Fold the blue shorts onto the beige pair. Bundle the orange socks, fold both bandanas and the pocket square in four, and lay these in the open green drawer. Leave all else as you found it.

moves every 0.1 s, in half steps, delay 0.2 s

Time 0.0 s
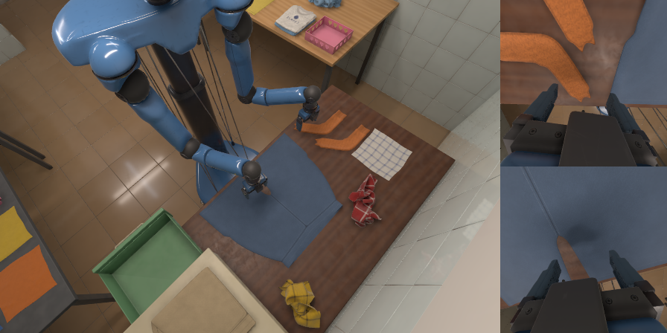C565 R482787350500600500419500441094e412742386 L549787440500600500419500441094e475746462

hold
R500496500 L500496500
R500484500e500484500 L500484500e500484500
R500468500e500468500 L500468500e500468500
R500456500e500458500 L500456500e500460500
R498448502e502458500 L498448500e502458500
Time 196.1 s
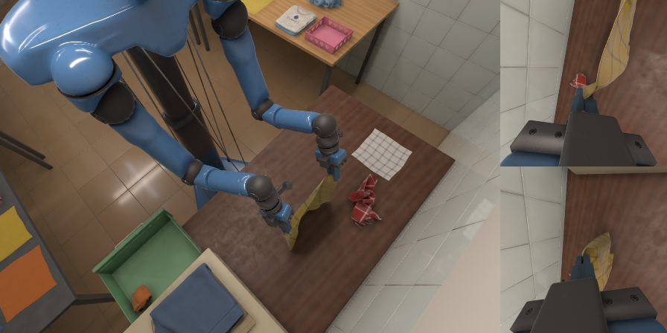C565 R513725291536586464418547533002e428711343 L559725337526586456434549557005e494713412

hold
hold
hold
hold
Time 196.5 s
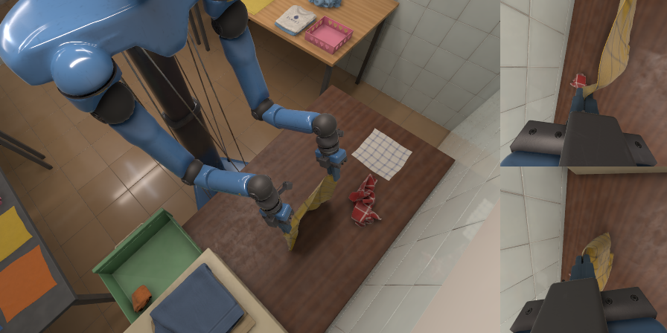C565 R513725291536586464418547533002e428711343 L559725337526586456434549557005e494713413

hold
hold
hold
hold
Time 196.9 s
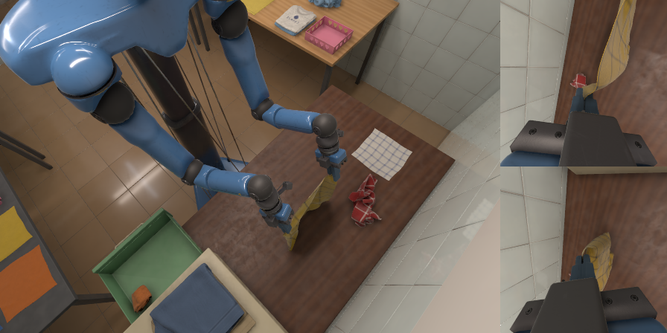C565 R513725291536586464418547533002e428711343 L559725337526586456434549557005e494713413

hold
hold
hold
hold
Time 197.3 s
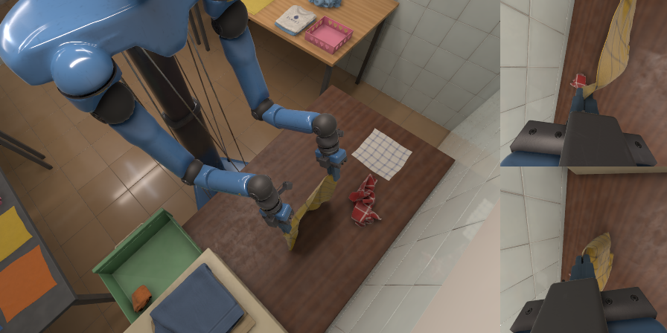C565 R513725291536586464418547533002e428711343 L559725337526586456434549557005e494713413

hold
hold
hold
hold
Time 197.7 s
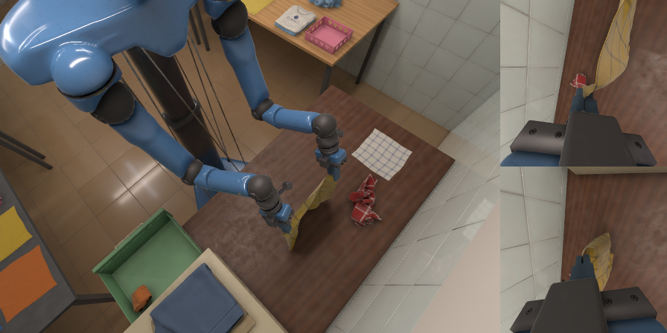C565 R513725291536586464418547533002e428711343 L559725337526586456434549557005e494713413

hold
hold
hold
hold
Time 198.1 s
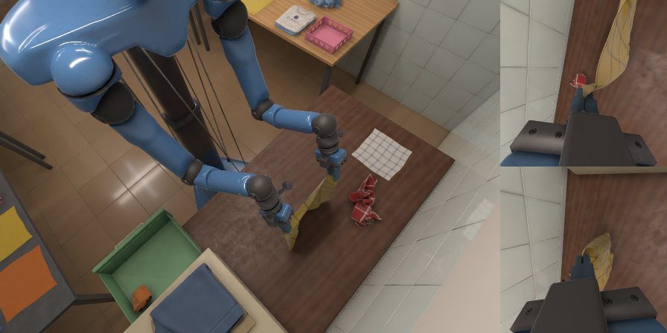C565 R513725291536586464418547533002e428711343 L559725337526586456434549557005e494713413

hold
hold
hold
hold
hold
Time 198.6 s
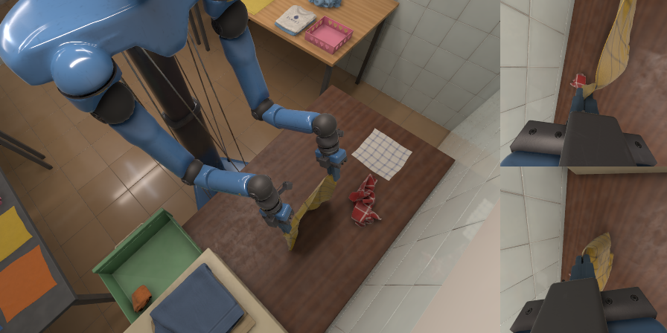C565 R513725291536586464418547533002e428711343 L559725337526586456434549557005e494713413

hold
hold
hold
R498500500506514494500
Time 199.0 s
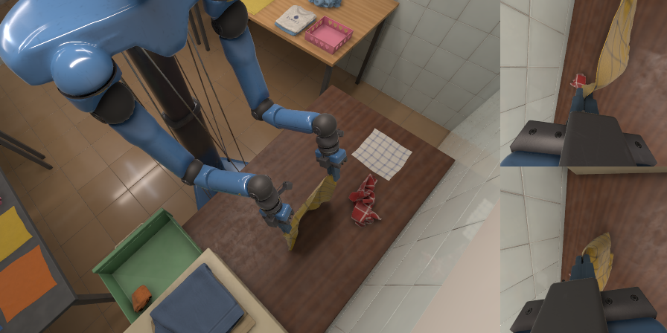C565 R513725291536586464418547533002e428711343 L559725337526586456434549557005e494713412

R496500498511528489500
R496500496513532487500
R496498496513532487500
R496500496513532487500
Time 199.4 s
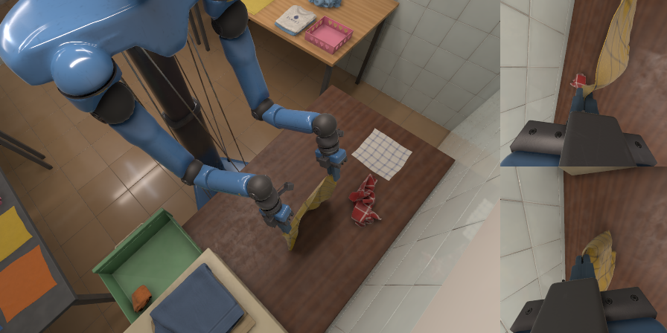C565 R512725291535586464426549546002e428711343 L559725337526586456434549557005e494713413

R496500496513532487500
R496500498513532487500
R496498498513532485500
R496498496513532485500
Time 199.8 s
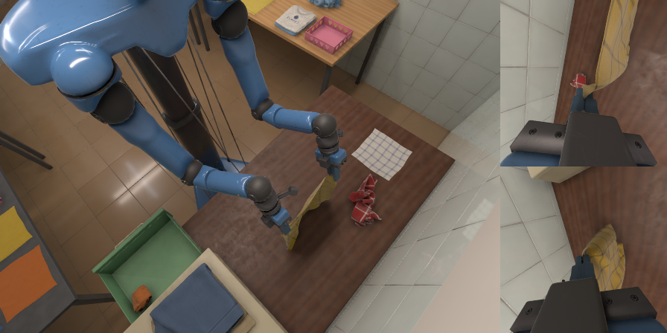C565 R512725290535586464445550567002e427711343 L559725337526586456434549557005e494713413

R496500496513532487500
R496500496513532487500
R496500496513532487500
R496500496513532487500
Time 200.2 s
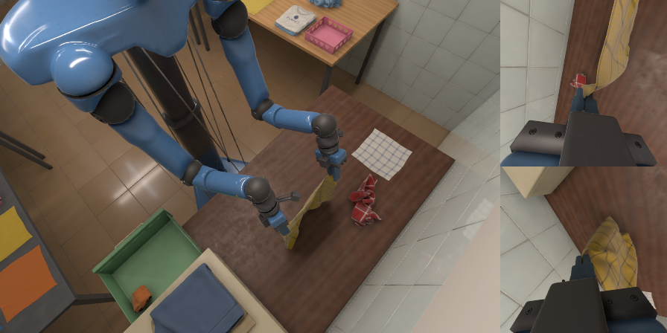C565 R511725289535586464469547583002e427712342 L559725337526586456434549557005e494713413

R496498496513532487500
R496498498513530487500
R498498498511528487500
R498500498507518491500
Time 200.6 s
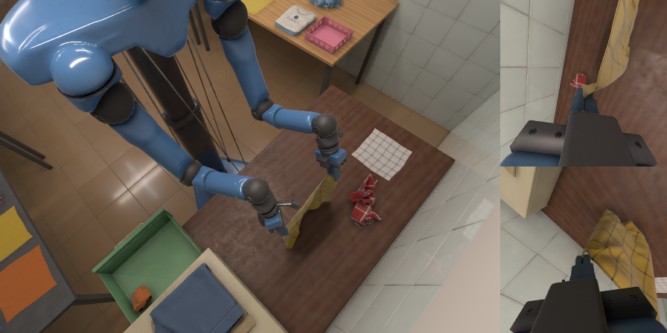C565 R510725288535586464495540592002e426712342 L559725337526586456434549557005e494713412

hold
hold
hold
hold
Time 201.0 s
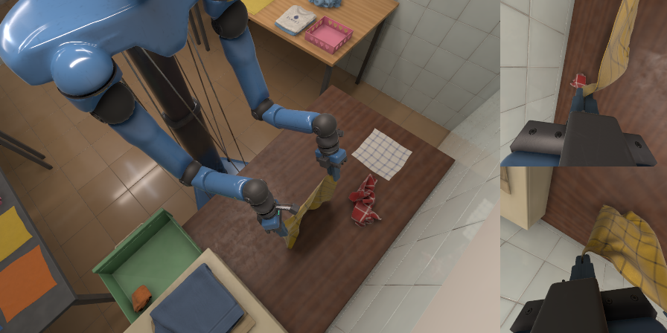C565 R510725288536586464507536593002e426712342 L559725337526586456434549557005e494713413

hold
hold
hold
hold
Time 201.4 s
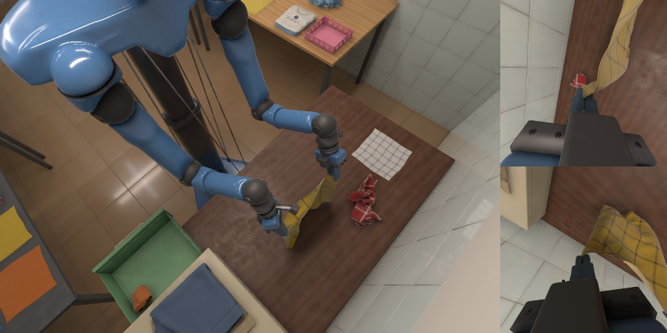C565 R510725288536586464507536593002e426712342 L559725337526586456434549557005e494713413

hold
hold
hold
hold
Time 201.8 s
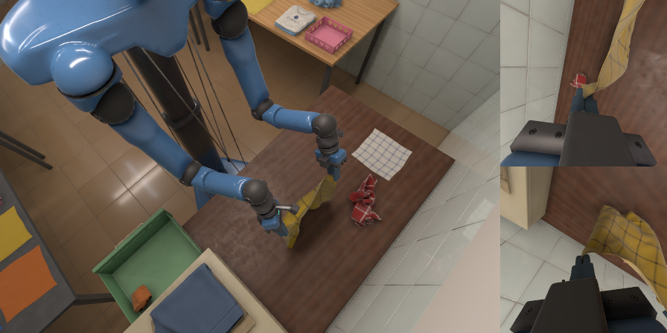C565 R510725288536586464507536593002e426712342 L559725337526586456434549557005e494713413

hold
hold
hold
hold
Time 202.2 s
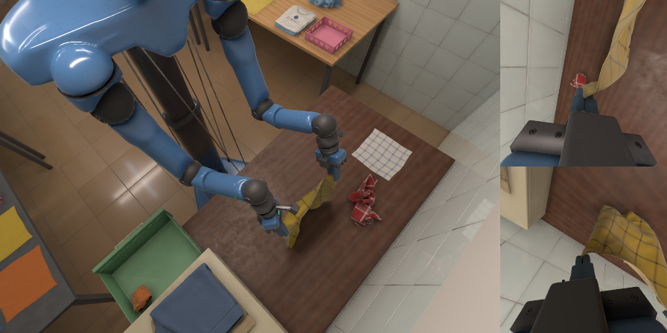C565 R510725288536586464507536593002e426712342 L559725337526586456434549557005e494713412

hold
hold
hold
hold
